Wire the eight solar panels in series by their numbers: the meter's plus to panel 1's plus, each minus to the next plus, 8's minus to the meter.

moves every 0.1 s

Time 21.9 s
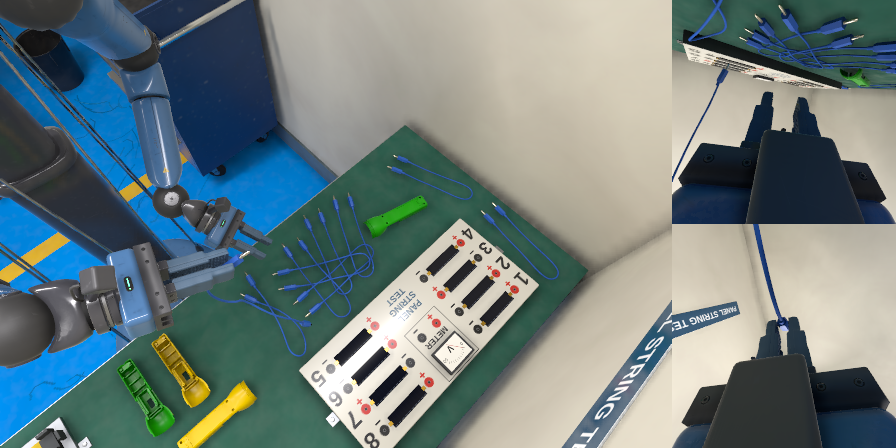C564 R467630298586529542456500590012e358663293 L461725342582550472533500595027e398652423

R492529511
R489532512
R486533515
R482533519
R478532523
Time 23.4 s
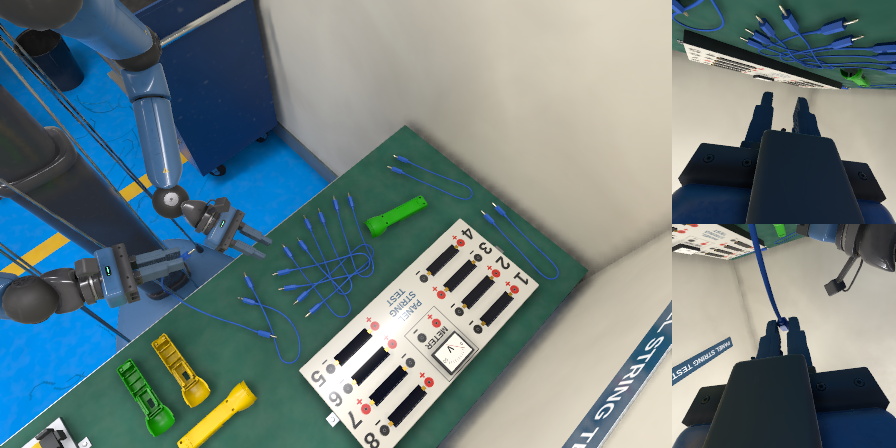C564 R428683319586529542456500590012e299667310 L461725341582549472533500595027e399652423

R459528482
R460527483
R466523486
R473518489
R483512493
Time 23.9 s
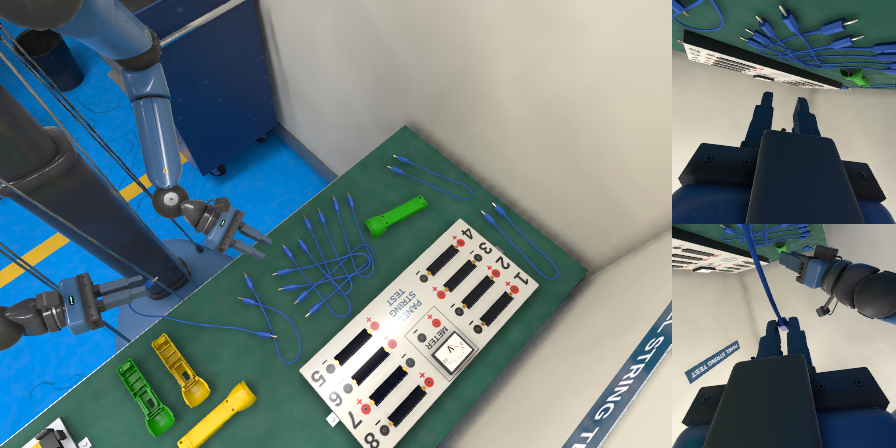C564 R407696311586529542456500590012e289662325 L461725342582549472532500595027e399652423

R491507496500500500500
hold
L500500500
R500500500
hold
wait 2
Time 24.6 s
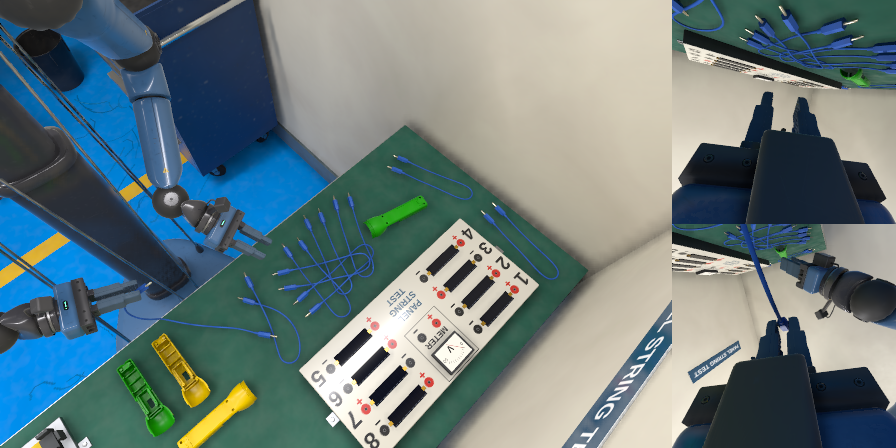C564 R405698310586529542456500590012e290661327 L461725342582549472532500595027e399652423

hold
R500500499
L501500499
hold
hold
hold
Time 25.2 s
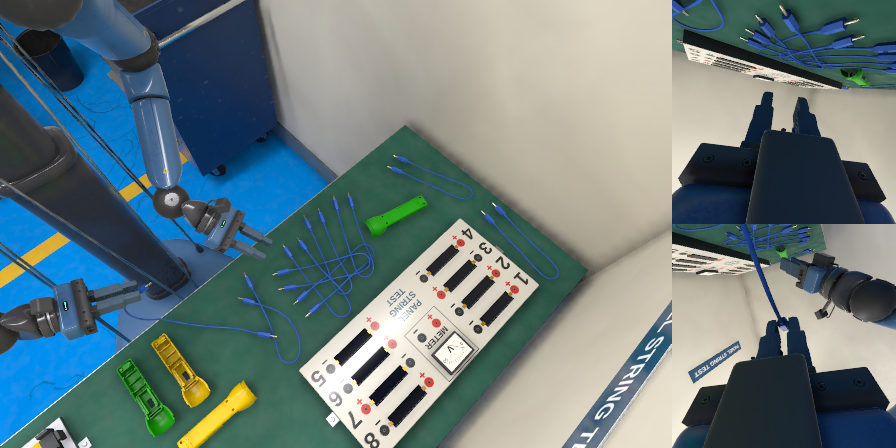C564 R405698309586529542456500590012e290661327 L461725341582549472532500595027e398652423

L500507487500500503507
L501515471500498505500
L501522456500496508500
L500527446500494511500
L498528441502493512500
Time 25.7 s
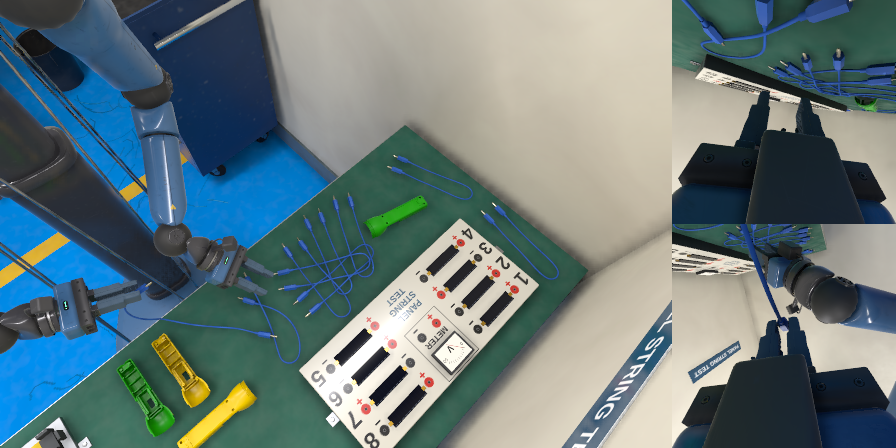C564 R405698309586530542456500590012e290661327 L461736320576560477525504597034e404662407

L496526441503494513500
L495520450504495511500
L495514463505496508500
L495508477504498506500
L497504489502499503500
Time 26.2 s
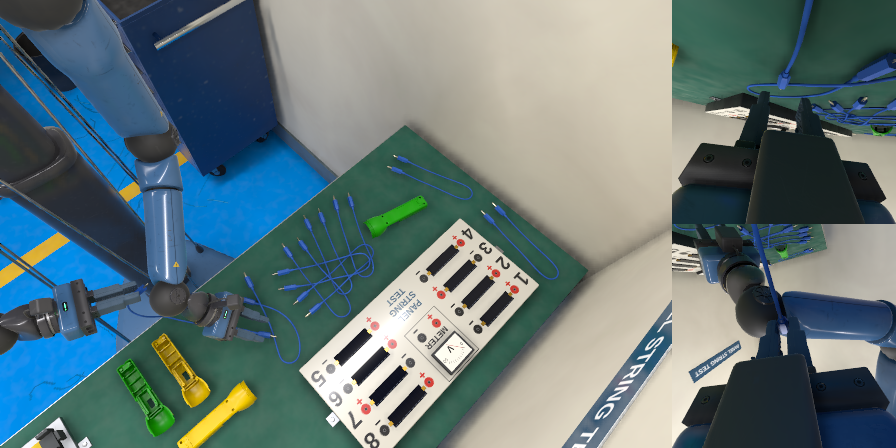C564 R405698309586529542456500590012e290661327 L459745299567573488518500598034e409670380

L499501496501499501500
hold
hold
hold
hold
L501501500498505492493
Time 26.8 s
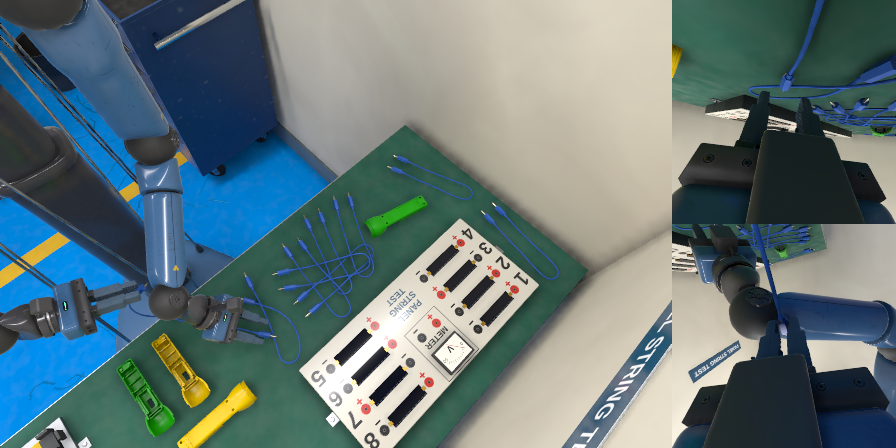C564 R405698309586529542456500590012e290661327 L459745299567573489517500599034e409670378

L502503500496509484500
L502503500495511481500
L501502499495511483500
L500506499497507490500
L500510500
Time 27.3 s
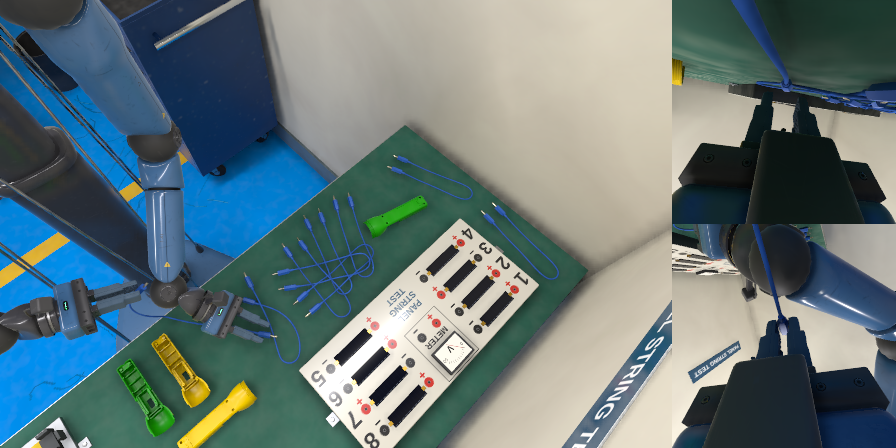C564 R405698309586529542456500590012e290661327 L459747298581551472533500594027e410670380

L500510500499500499500
L500507500500500500473
L500504500
hold
hold
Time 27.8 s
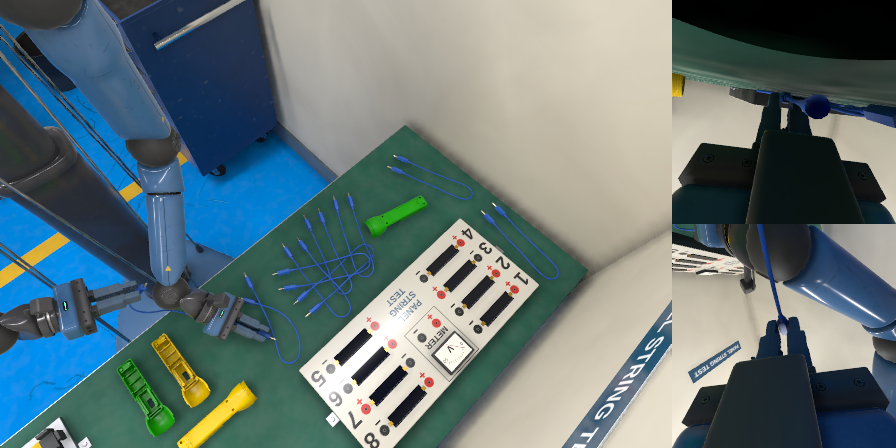C564 R405698309586529542456500590012e290661327 L459750298582550471533500594013e410670377

hold
hold
hold
hold
hold
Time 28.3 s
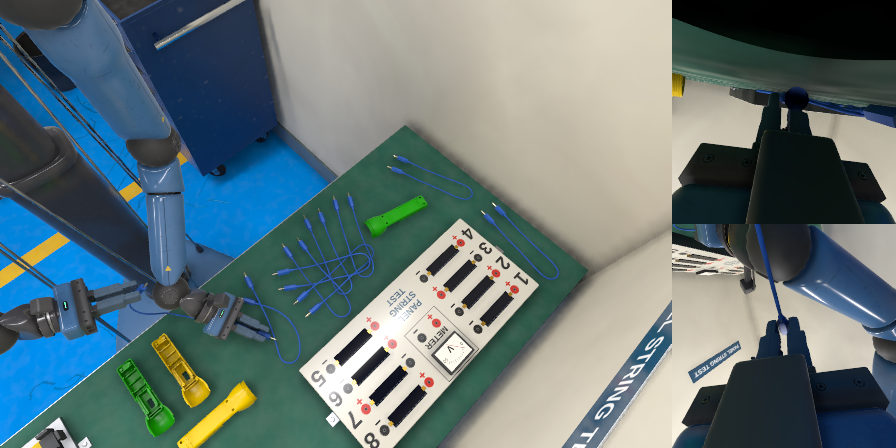C564 R405698309586529542456500590012e290661327 L459750298582550471533500594013e410670377

hold
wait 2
R500500500499500500500 L500493501500499500500
R500500498496500499500 L502485501499497501500
R501500492485498498500 L512481499495489502500
R502501486473497498500 L522481498491480504500
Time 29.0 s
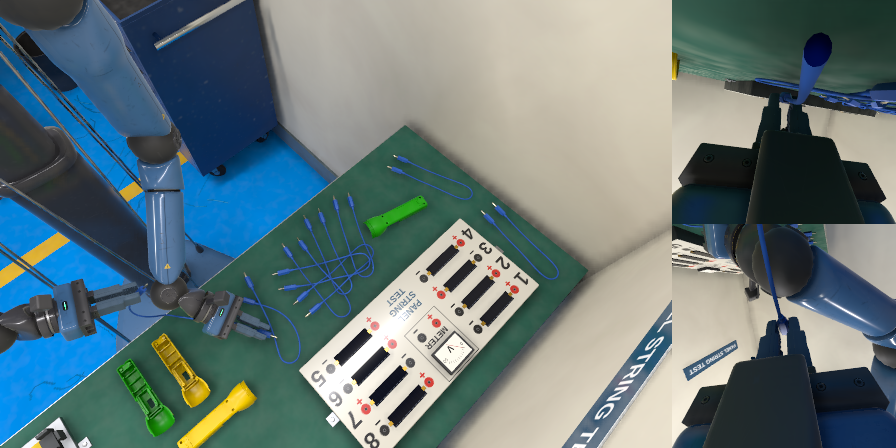C564 R405698308586532540455510589012e290661327 L462745298583550476526504596013e410670379

R503503482467496498500 L529484497490471507500
R504504481467495498500 L531488496489466510500
R507506481468493499500 L531490494488465513500
R510509482469492500500 L530491494486466515500
R514511482467490500500 L529491494480469515500
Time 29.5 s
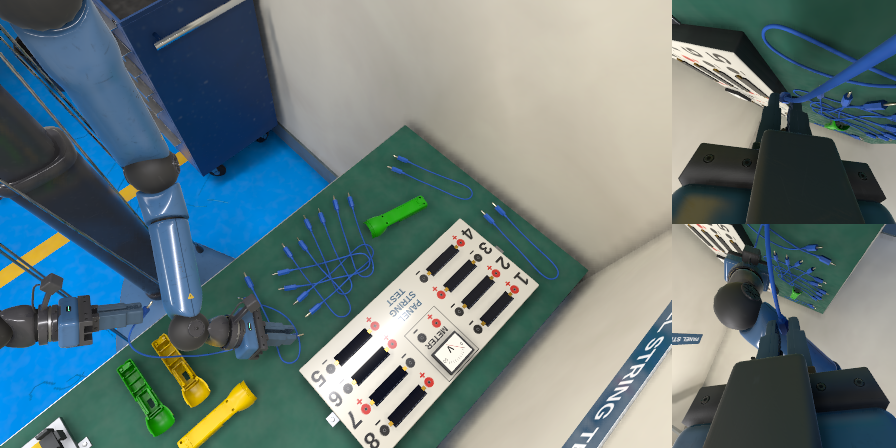C564 R407701299583549526448555565012e291662324 L477739296577564509470523593013e413670360

R517515482465488500500 L528490493474473514500
R521518480462487501500 L529487494469477512500
R522519480461486502500 L529484495466480509500
R519516483467487503500 L524485496471483507500
R515512487475490503500 L517488496480487506500
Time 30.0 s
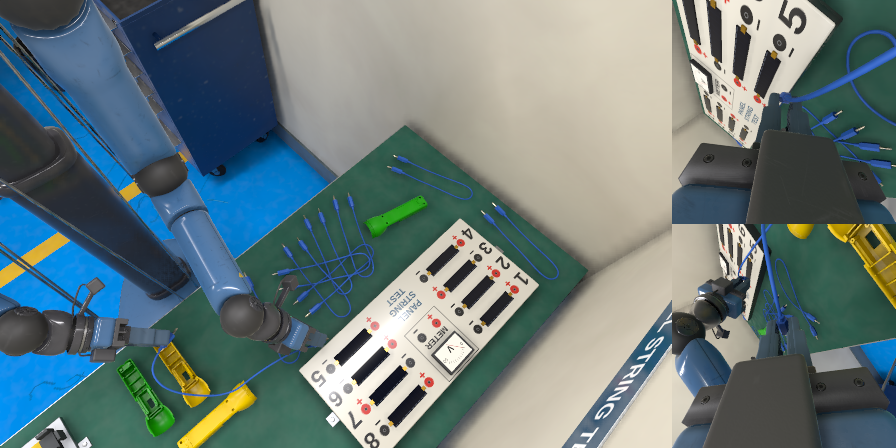C564 R419710287578563505437578496012e300667315 L493731292554584496425550544013e417670359

R508507493486494501500 L509494497490493504500
hold
R499500500
R499499500
hold
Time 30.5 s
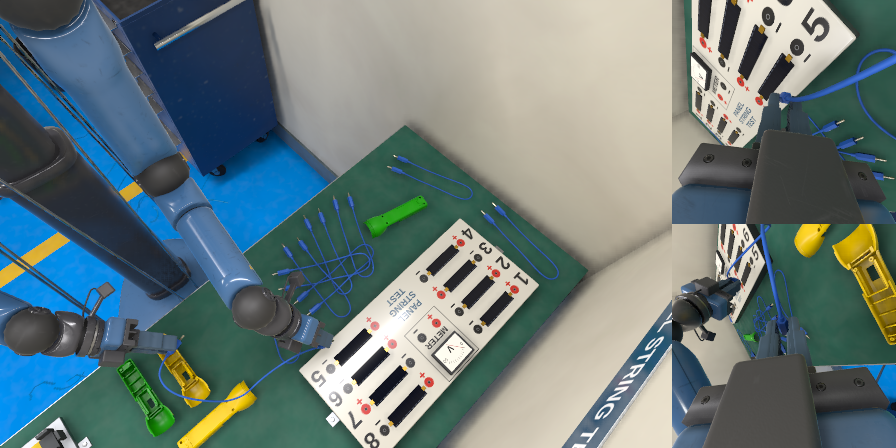C564 R421712285577564501437576483012e302668313 L496730291551586492421550534013e418670359

hold
L500500500500499500500
B500502500
B501507500
B502515500
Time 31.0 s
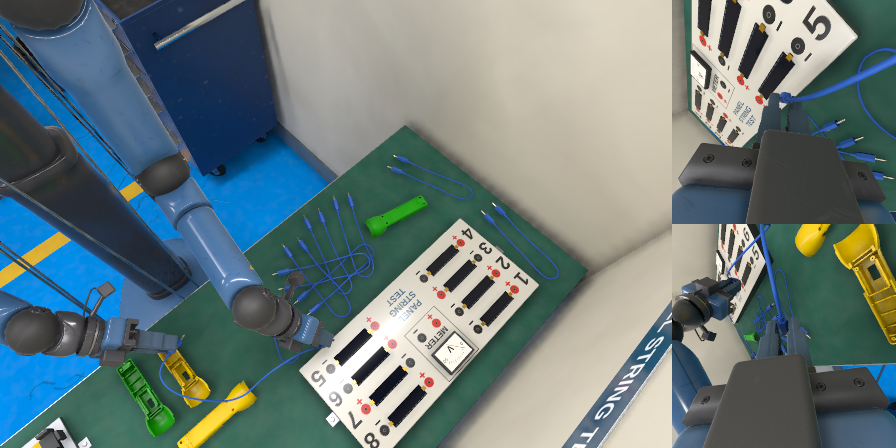C564 R422712286577564501437576483012e303668314 L496729292551586493420550534013e419670360

B503523500
B504531500
B505538500
L503501502 B506543499
B507548499
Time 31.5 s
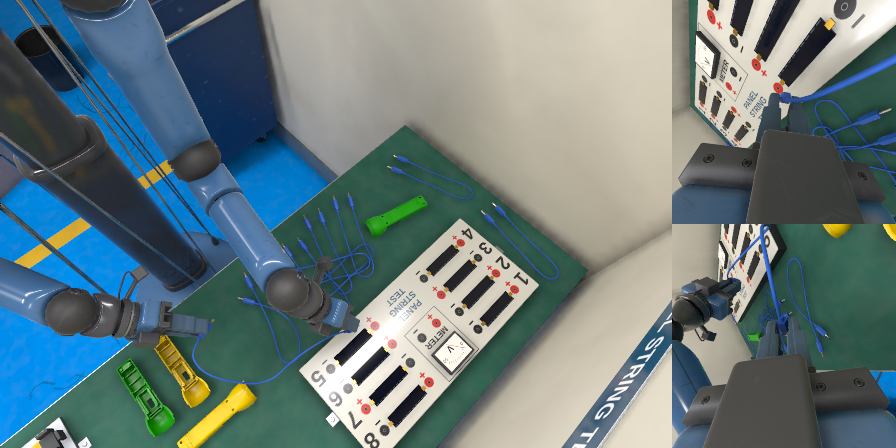C564 R438712295577564501437576483012e318668323 L512730301551586492420550534013e435670369

B507553499
B507556500
B507559500
B508561500
B508562499
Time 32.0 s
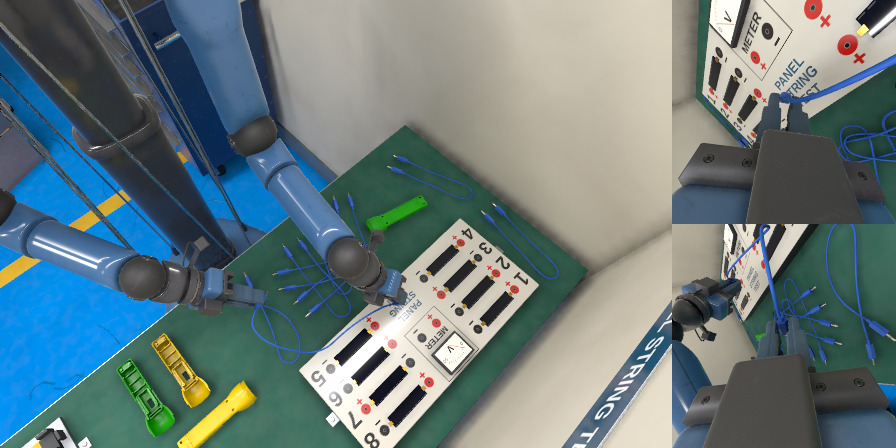C564 R465712310577564501437576483012e346668338 L540730316551586492420550534013e463670384

B508561499
B508560499
B508557500
B507554500
B507550500
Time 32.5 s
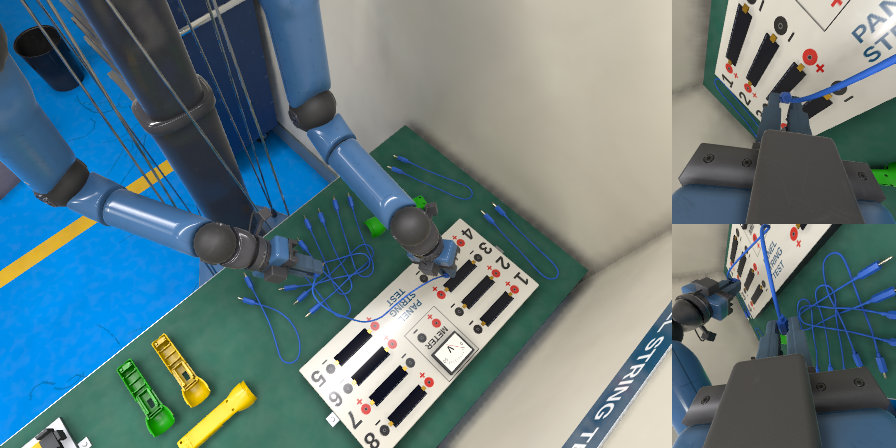C564 R494712326577564501437576483012e375668355 L569730332551586492420550534013e491670400

B506545499
B505539499
B504533500
R498499499500500500500 B504526500
B503519500
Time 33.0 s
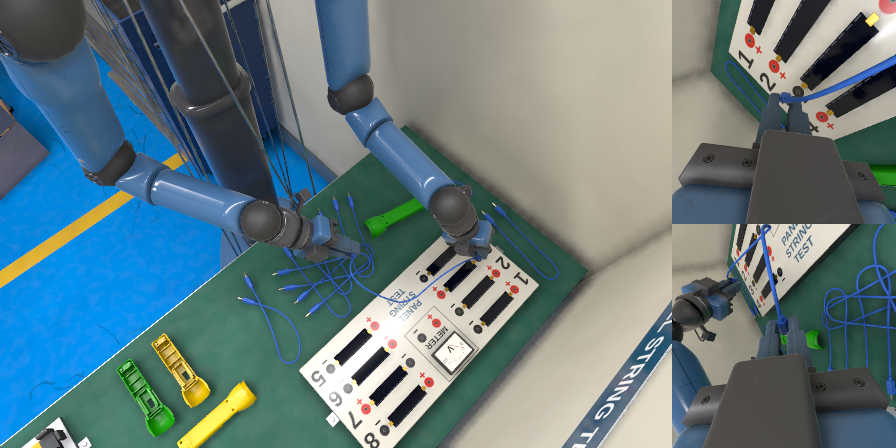C564 R512712336577564501437576483012e393668365 L586730342551586492420550534013e509670410

B501511500
R498500499
hold
hold
hold
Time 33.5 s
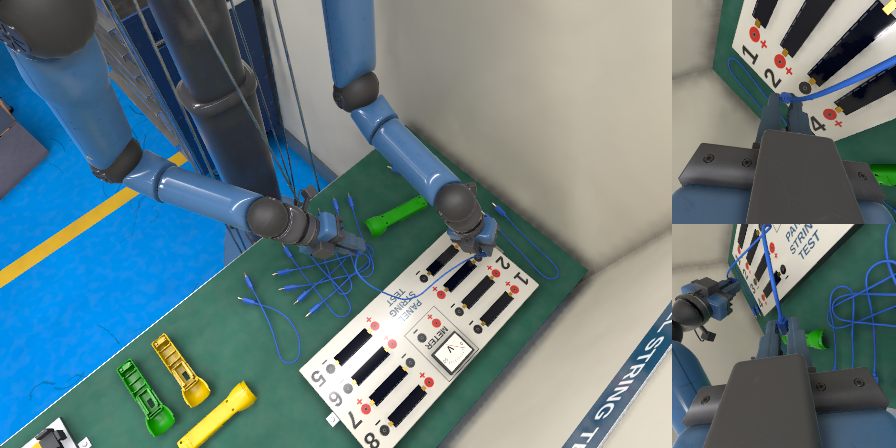C564 R514712338577564501437576483012e395668366 L589729343551586492421550534013e512670411

hold
hold
R508504492492499499500 L508501497494495504500
R516510481484497498500 L515501493488488508500
R526515472482496501500 L522501489483483512500
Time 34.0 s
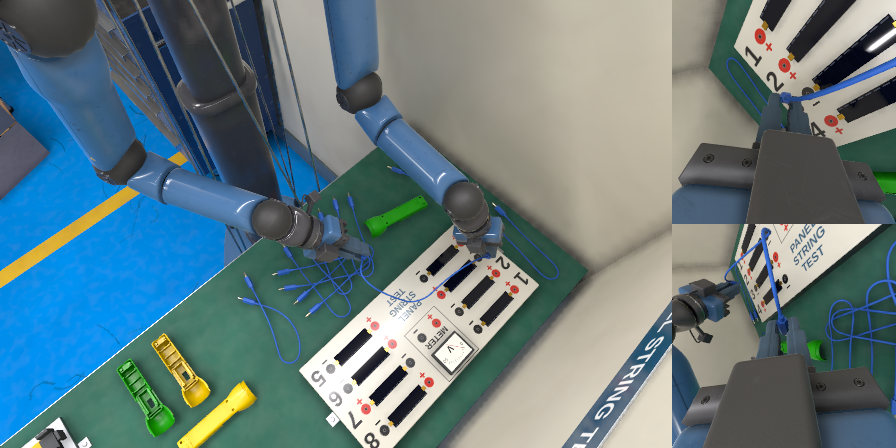C564 R518714334578563495439574473012e398668365 L593730342547588489415548523013e514669409

R534520465483495505500 L525502487480480515500
R540521463486494508500 L525503487479480515500
R541522465488493511500 L523504487481482515500
R541522468486491514500 L518505487483485513500
R541521471481487515500 L514505486485488512500
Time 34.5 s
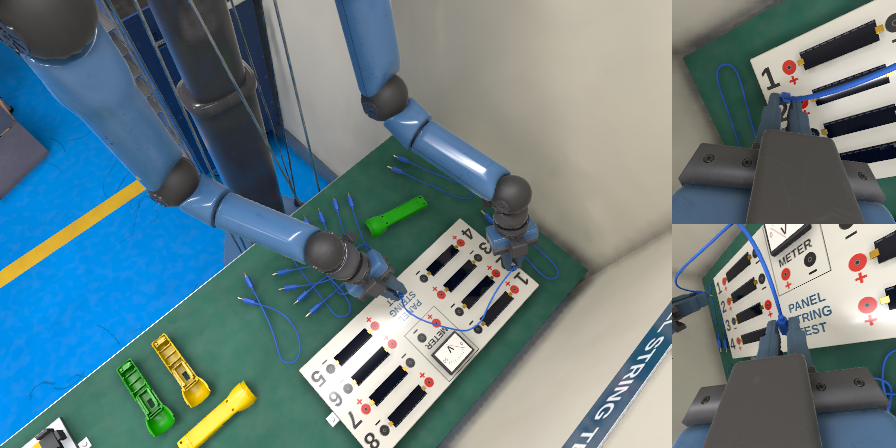C564 R537725316570571487434555449012e427670354 L604732335530591471405525480013e527666403

R540519476475484514500 L509507486487491510500
R538518482472482512500 L507508486489493509500
R531514488474482509500 L505508488491494507500
R522510493479484506500 L503506491493496505500
R512506498486489503500 L501504495496497503500
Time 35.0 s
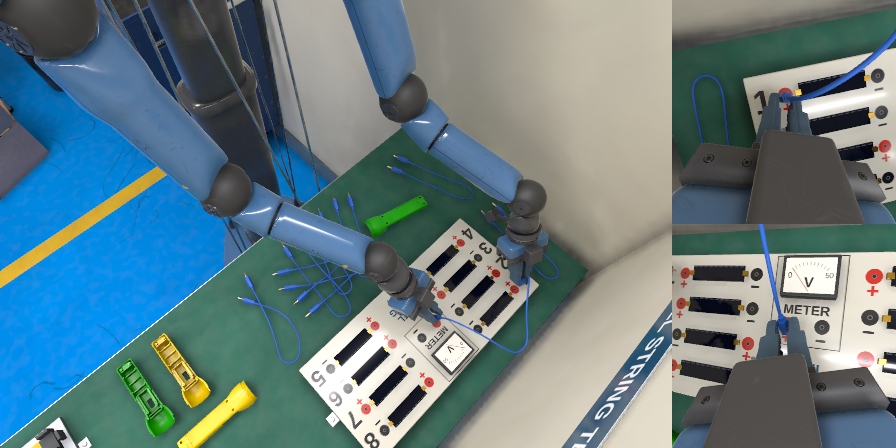C564 R558736305559575471450506413012e452663346 L609737327519587455407501462013e535662399

R505502500493495501500 L500501498
R501500500497498500500
L499499500500500500500
hold
hold
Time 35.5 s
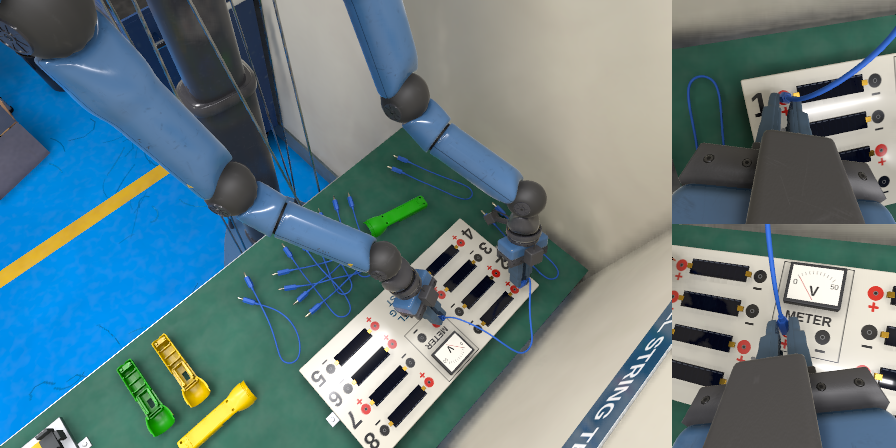C564 R559736305560574469455499411012e454663346 L609737327519587454408500461013e536662398

R499504500 L499504499499500501500
R498507500 L498507499
R498507500 L499507500499500501500
R499506500 L500506500
R500506500 L500506500500500500500
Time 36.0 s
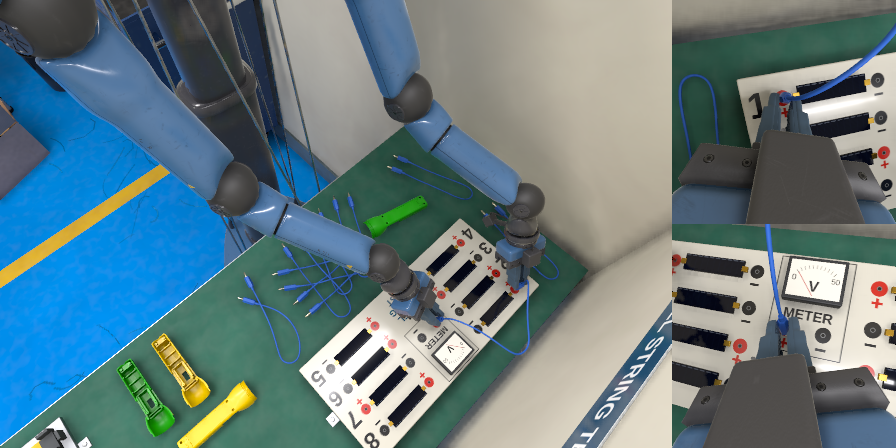C564 R559739305560574469455500411012e455662345 L608740326518586453408497461013e537661398

R499508500 L500506500
R499508500501501501500 L500505500
L500505500
hold
hold
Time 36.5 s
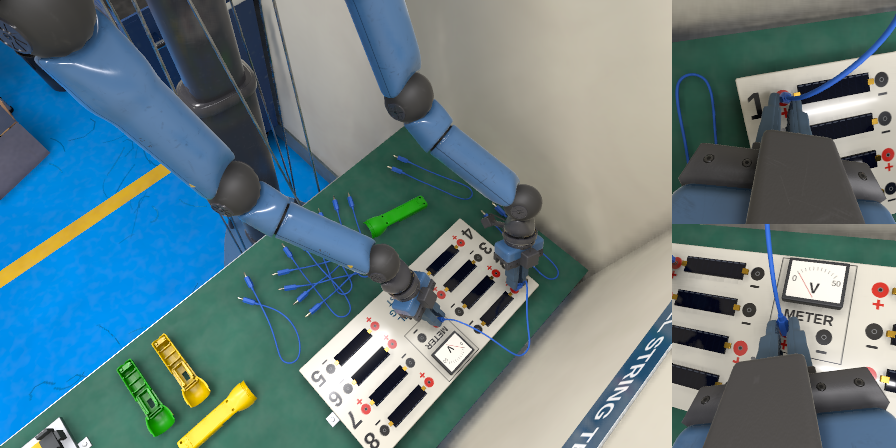C564 R559739305561573469454500411012e456662345 L608741326518586452408498461013e538661397

hold
hold
R497502501
R497497501
R499493500
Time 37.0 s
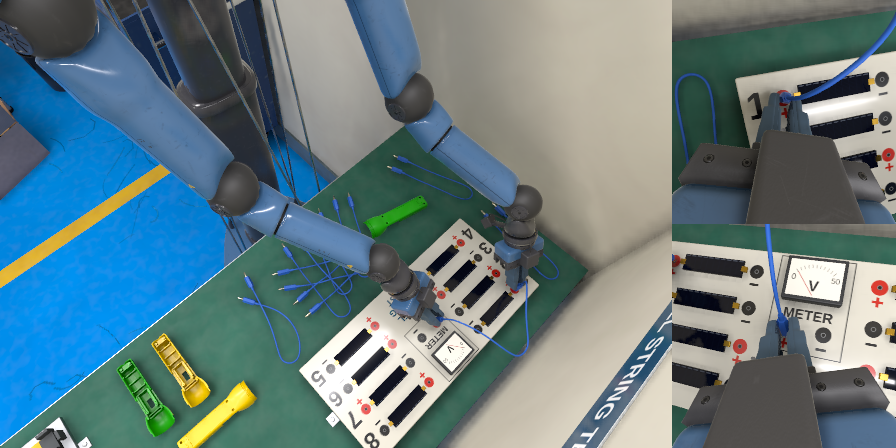C564 R559739305560574469454500411012e455662345 L608742326518586453408498461013e538661397

R500491500
R500494500
hold
hold
hold
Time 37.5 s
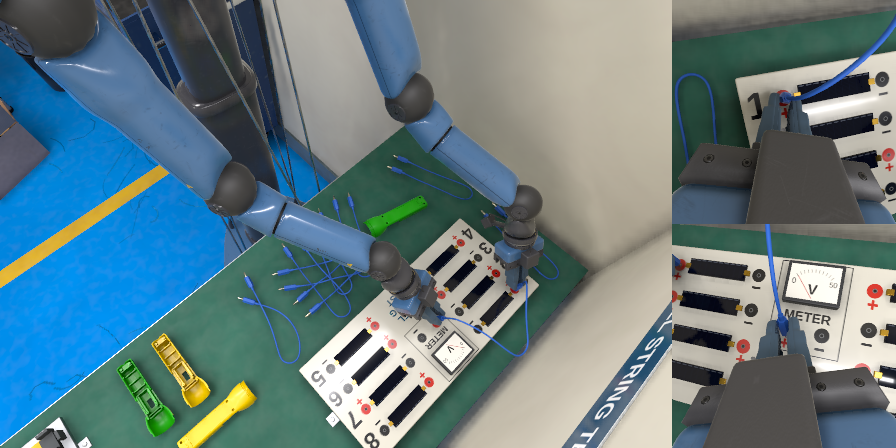C564 R559736305560574469454500411012e453663346 L608742326518586453408498461013e538661397

R500501500498500496500
R500502499496500492500
R500503500496500491500
R500502500496500491500
R501501500495500491500
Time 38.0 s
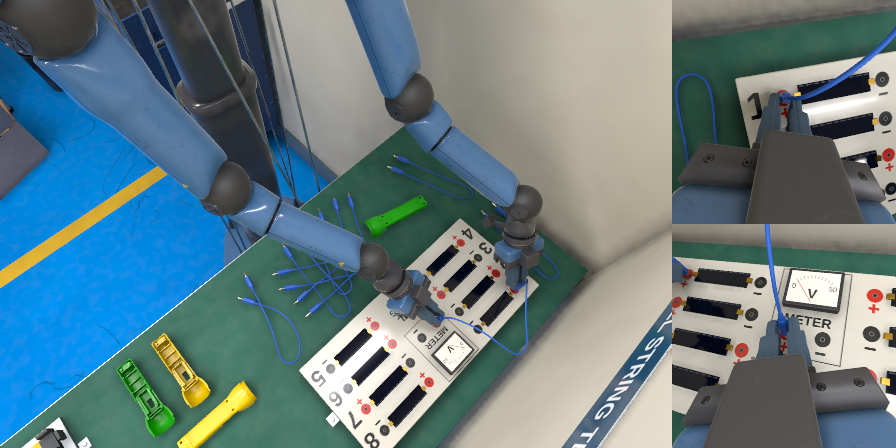C564 R559737304569563464454500411012e451664347 L608742326518586453408498461013e538661397

R500501499495500491500
R500501499496500491500
R500502500497500493500
R500502501498500495500
R500502501
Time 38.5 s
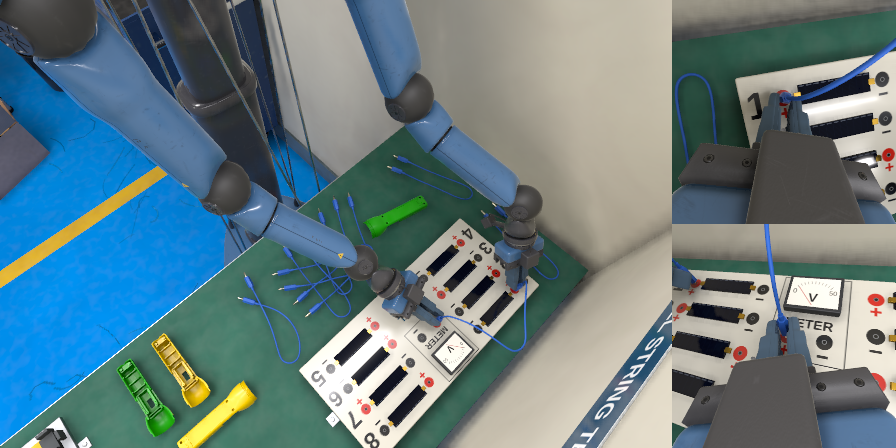C564 R559738305577551461454500411012e450664347 L608742326518586453408498461013e538661397

R500504500
R500506500
R500507500500500501500
R500508501
hold
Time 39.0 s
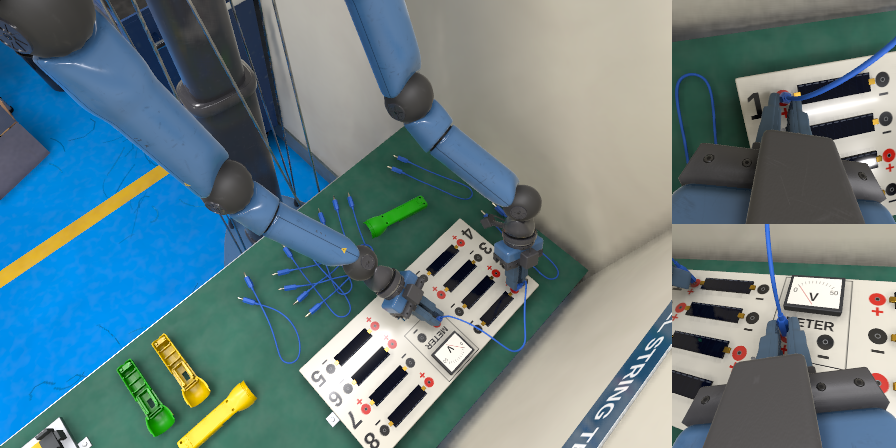C564 R559739305577550460454500411012e452663347 L608742326519586453408498461013e538661397

hold
R499502499
R499497499501500501500
R500492499
R501490500
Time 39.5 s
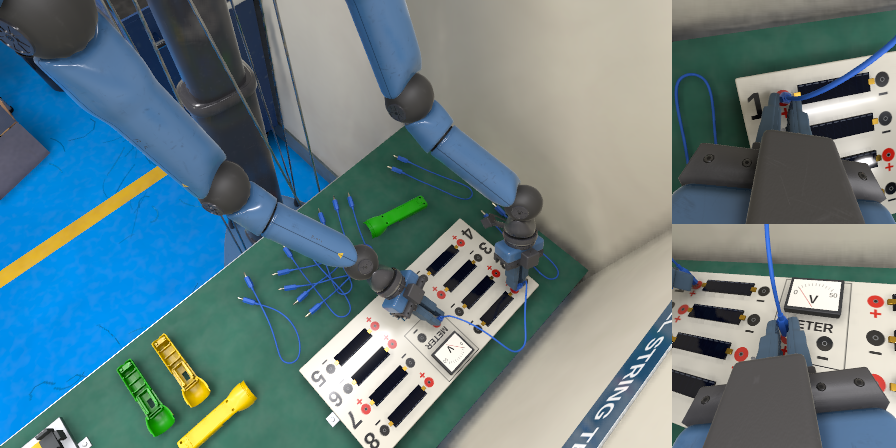C564 R559737305577551461454500411012e450664347 L608742326518586453408498461013e538661397

R500494500 L500501500501500500500
hold
hold
hold
hold
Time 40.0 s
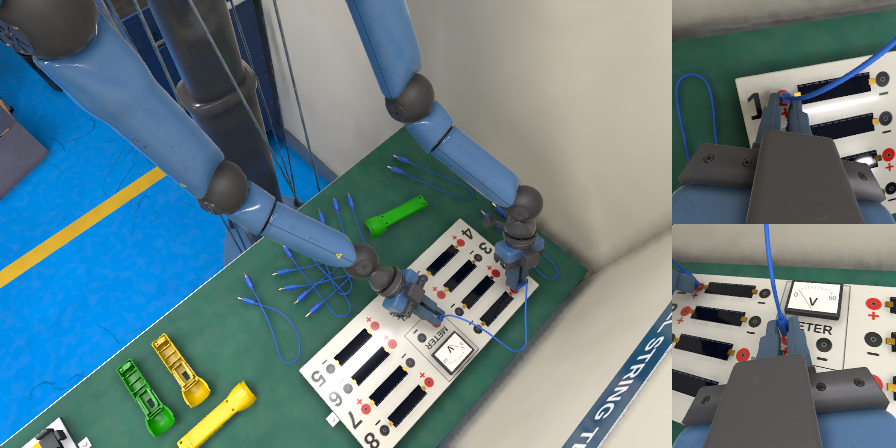C564 R559736305577551461454500411012e449665348 L608742326518587453408498461013e538661397

hold
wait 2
R500502500500503501500
R500502499500507500500
R501502499500509500500
R501502500500509500500
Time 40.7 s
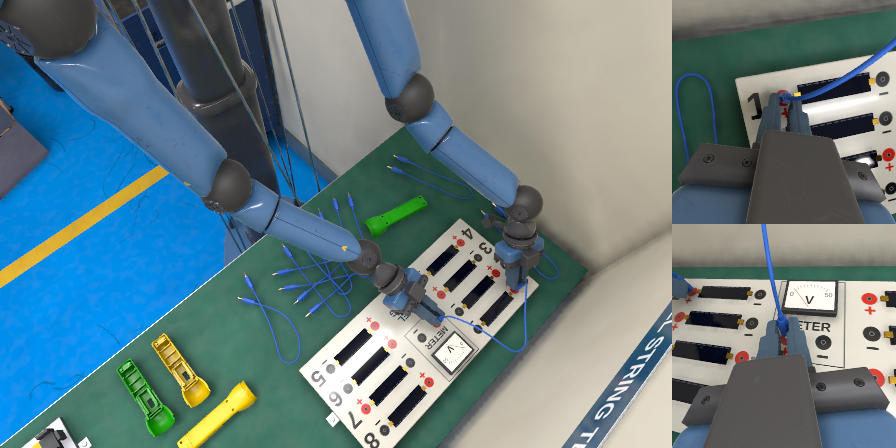C564 R559737304573551454447500415012e451664348 L608742326518587453408498461013e538661397

R501503499499509500500
R501502500499508499500
R500502500500505499500
R500503500
R500504500
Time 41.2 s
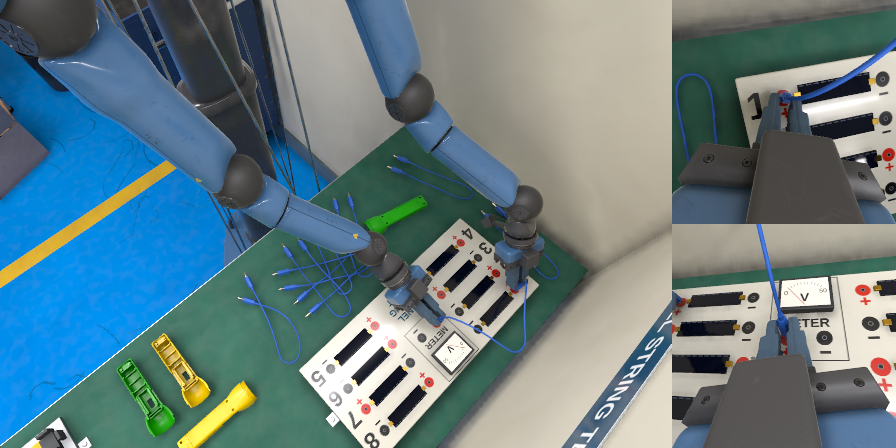C564 R560738304568550446438500422012e457662349 L608742326518587453408498461013e538661397

R500504500
R500504500
R500504500
hold
hold
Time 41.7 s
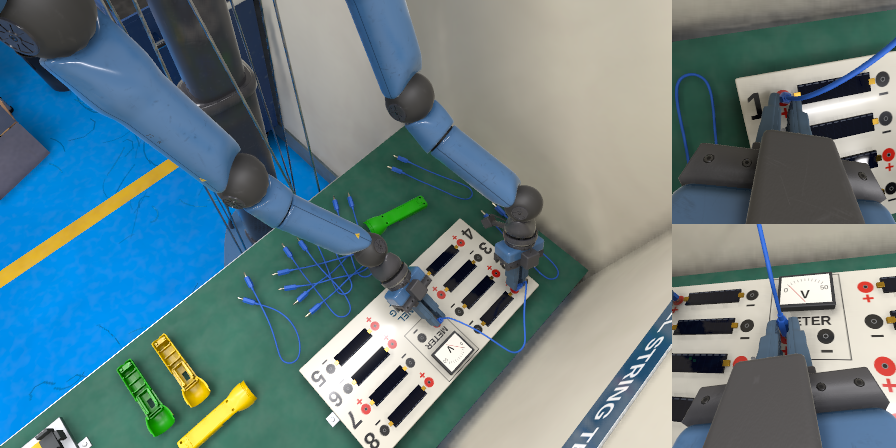C564 R560740304568549446438500422012e459660349 L608742326518587453408498461013e538661397

hold
R499503500
R499504500499501500500
R499505500
R499506500500500500500
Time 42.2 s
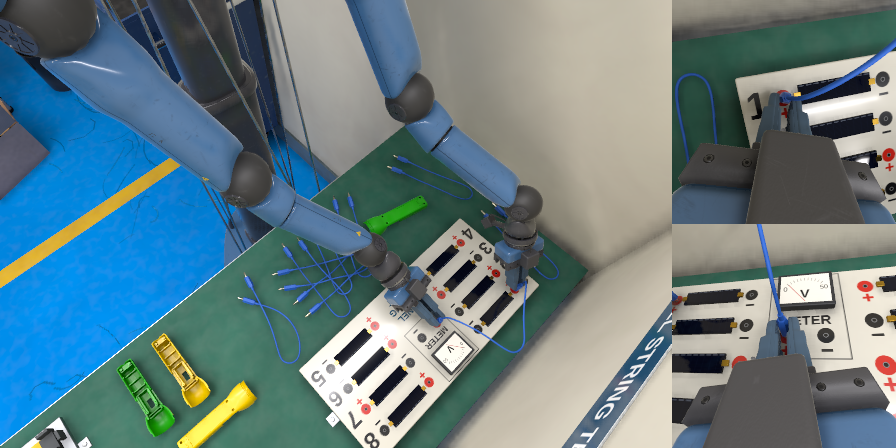C564 R560740304568548445437500422012e461659349 L608742326518587453408498461013e538661397

R499505501
hold
R499502500
R499501500
R499501500500500500500
